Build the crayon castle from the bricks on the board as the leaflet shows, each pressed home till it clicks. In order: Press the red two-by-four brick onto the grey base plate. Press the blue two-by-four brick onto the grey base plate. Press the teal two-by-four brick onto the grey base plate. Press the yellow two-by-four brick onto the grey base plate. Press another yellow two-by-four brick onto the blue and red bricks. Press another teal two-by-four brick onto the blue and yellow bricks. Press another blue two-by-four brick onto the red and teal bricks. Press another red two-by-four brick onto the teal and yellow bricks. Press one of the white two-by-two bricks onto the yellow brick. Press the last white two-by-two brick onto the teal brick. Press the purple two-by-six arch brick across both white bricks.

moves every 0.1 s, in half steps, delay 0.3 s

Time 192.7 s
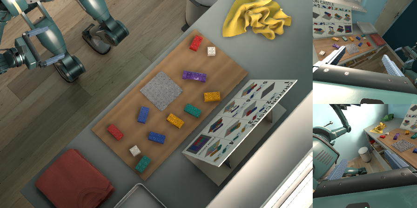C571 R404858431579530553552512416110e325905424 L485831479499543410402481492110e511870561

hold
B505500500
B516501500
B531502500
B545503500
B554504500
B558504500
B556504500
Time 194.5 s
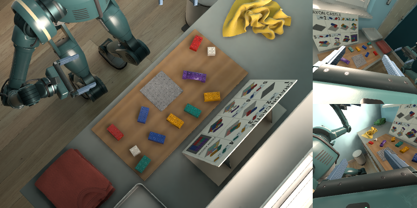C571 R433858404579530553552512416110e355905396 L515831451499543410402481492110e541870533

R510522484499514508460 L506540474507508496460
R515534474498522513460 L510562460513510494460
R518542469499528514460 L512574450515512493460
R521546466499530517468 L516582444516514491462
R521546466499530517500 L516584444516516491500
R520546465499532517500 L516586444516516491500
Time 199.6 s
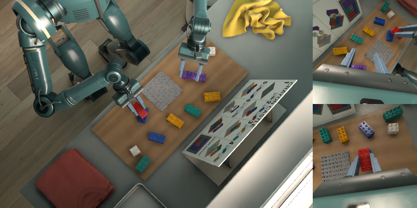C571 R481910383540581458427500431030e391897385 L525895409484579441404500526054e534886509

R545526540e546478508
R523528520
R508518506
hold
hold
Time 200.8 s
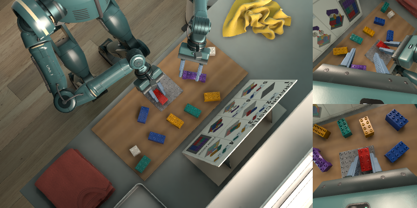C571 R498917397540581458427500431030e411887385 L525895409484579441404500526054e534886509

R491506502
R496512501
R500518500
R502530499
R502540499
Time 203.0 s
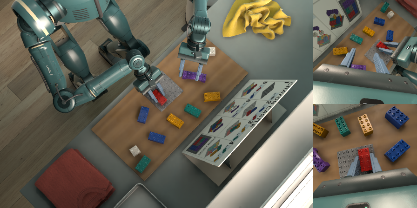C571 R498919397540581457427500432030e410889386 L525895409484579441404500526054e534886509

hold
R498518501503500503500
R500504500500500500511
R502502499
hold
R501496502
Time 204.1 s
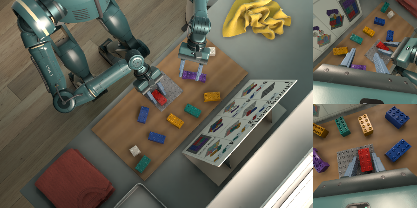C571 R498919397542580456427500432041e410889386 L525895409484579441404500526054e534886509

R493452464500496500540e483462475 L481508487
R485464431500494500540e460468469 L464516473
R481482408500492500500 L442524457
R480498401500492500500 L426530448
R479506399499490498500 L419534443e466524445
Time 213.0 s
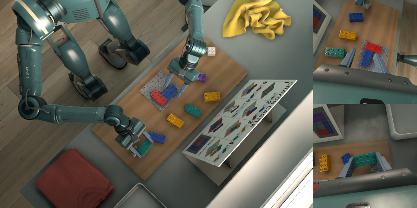C571 R484911346548579461437500422062e384877375 L509909400461578450421500561054e528890499

R512496606500506500500 L529498478503462500500
R512494606500506500500 L529496478503462500500
R512494603501506502500 L529496478500462500500
R512494603501506502500 L529494478500462500500
R512494603 L530496480503462500500
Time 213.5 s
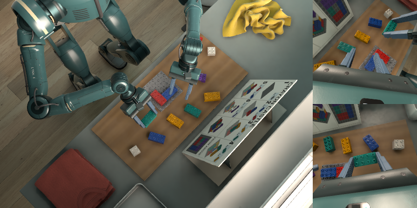C571 R488909374546579459433500426062e391879376 L516908395481579442405499530054e529889498

R511496602500504500500e568498524 L528496481503462500500e489498478
R509504593500506500500e565476518 L528496481500462500500
R507516560e543472508 L528496481502462499500
R504526529e517490504 L528496481503462500500
R499520508503500500500 L528496481503462500500
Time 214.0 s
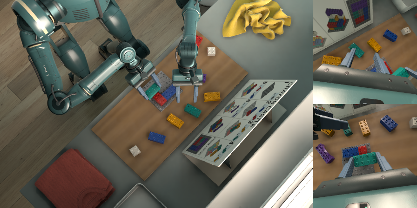C571 R492908400544579457430500429062e407882381 L523906390500580440400498498054e527888494

R500508503 L530496482502462499500
L528496481500462500500
L528496484501462502500
L528496484503462500500
L525496483502462499500e488468465
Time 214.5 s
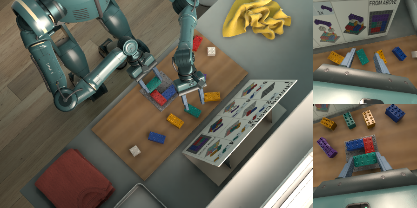C571 R493912408543579456428500430062e413879383 L531905384521581445407499463054e524885486

L525496483500462500500e494456468
L527496485501466502500e491454468
L519496489501474502500e488466474
L510498494502482499500e490478482
L506498498
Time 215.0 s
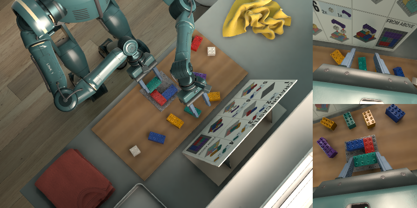C571 R493912408543579456428500430062e413879383 L538905380539582457426499433054e520878477

L502500499500498500500
hold
hold
R498506501
R497512503500502500500
R497518503
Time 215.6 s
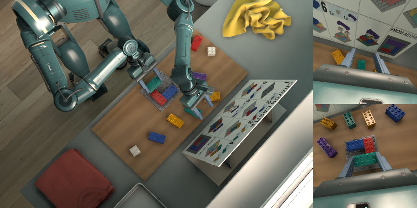C571 R493912408543579456429500430062e413879383 L541904378544582464437500423054e518872472

R501520502
R502520499
R503516497
R503512497
R502508499
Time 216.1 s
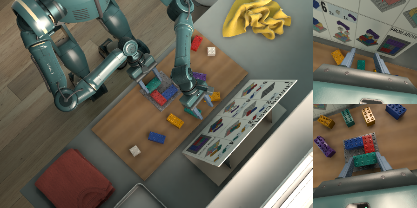C571 R492916408542579456428500431062e413881383 L541904378544582464437500423054e518872472

R496506495
R493506492
R496510495
R500516500
R500526503
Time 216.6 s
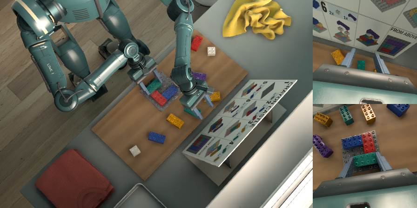C571 R493919408543579456428500431062e412882383 L541904378544582464437500423054e518872472

R500536503
R500534503
hold
hold
R500518500503500503500
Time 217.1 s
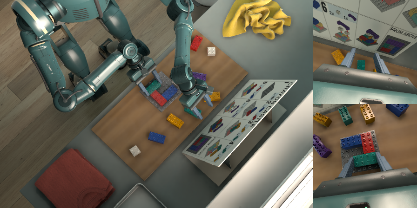C571 R492920407544578454428500431062e411883384 L541904378544582463436500423054e518872472

R500504500500500500511
R500502500
hold
hold
hold
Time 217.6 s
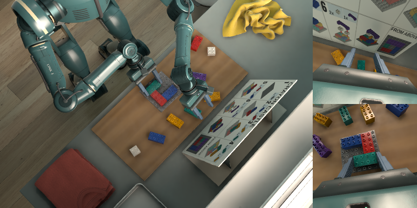C571 R492920407544577454428500431070e411883384 L541904378544582464437500423054e518872472

hold
R502478499
R502458496500498500481
R503448482500494500500
R503448461500490500500
R505460438500480500500
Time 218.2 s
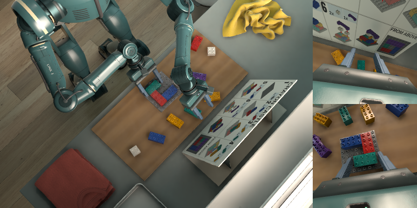C571 R492918407544577454428500431073e412883383 L541904378544582464437500423054e518872472

R507476423500470500500
R507482410500466500500
R508482406500464500500
R508480406500466500500
R507480407500466500500 L497502500
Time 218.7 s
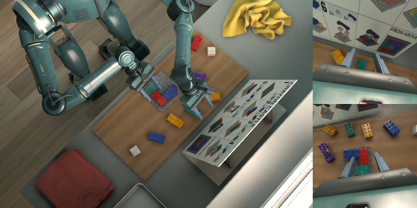C571 R493907397549578460436500423054e402875377 L541904378544582464436500423054e518872472

R506482405500466500500 L485506495e496496493
R506482405500466500500 L465514487e494490490
R506480405498466501500 L443522480
R506482405498466501500 L427528476
R505482411500466500500 L423530474e468502472
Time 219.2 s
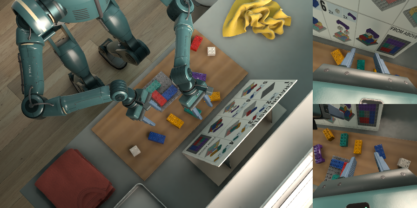C571 R495902372558578478464500407054e388869373 L541904378544582464437500423054e518872472

R505484420500470500500 L429528476e469496474
R503488436497476500500 L445520482
R502492456497484500500 L461514489
R502496477498492501500 L482508494
hold
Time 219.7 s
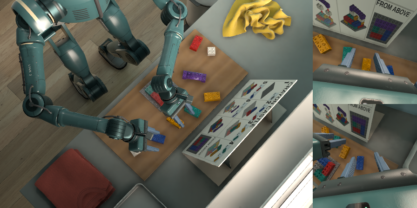C571 R496897347562579497495501400054e393866373 L524910372545582463437500423054e511872466

R500500500500500500500
hold
hold
hold
L498522507500494500500
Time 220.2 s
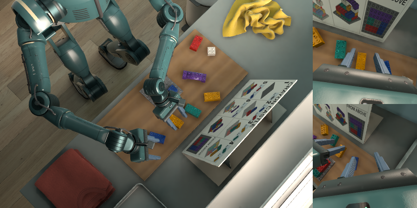C571 R496895339562579503506500400054e397864374 L517913370545582463437500423054e508872464

L496542514500488500500e498512501
L496548511e500508500
L500540503500496500466e497506500
L500528500
L500514500
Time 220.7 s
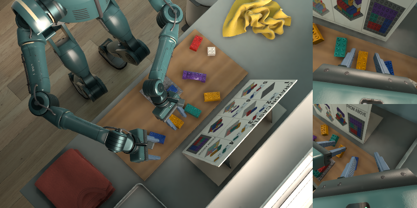C571 R496895339562579503505500400054e397865374 L516917372546582465440500420054e508874465

L500504500
hold
hold
hold
hold
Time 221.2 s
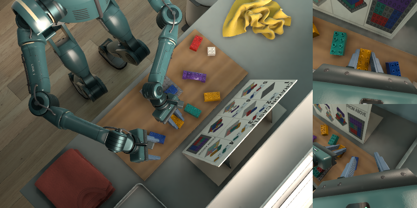C571 R496895339562579503505500400054e397865374 L516924372547582466441500419031e507875465

hold
L498478501
L498458507500502500500
L492448533500504500500
L483454563501508502500
L475468585501510502500
L473484594502512499500
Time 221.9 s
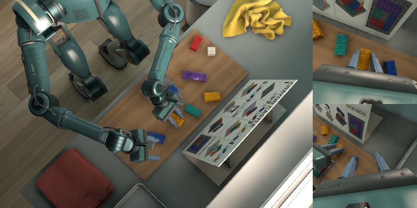C571 R496895339562579503505500400054e397865374 L516919373546582466441500419030e509873465

L471496599502512499500
L473500597503512500500
L473504594503512500500
L475508585501512502500
L481520558
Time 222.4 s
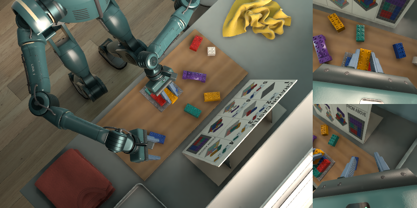C571 R496895339562579503505500400054e397865374 L509911397543581460432500426030e524875481

L492526528
L497520508
hold
hold
L500500500
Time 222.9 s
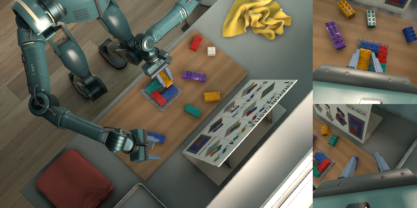C571 R496895339562579503505500400054e397865374 L505915412540582458428500431030e531878493

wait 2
L500502500500498500500
L500506500500496500500
L500514500
L500518500
L500518497
L500516494
L500512494
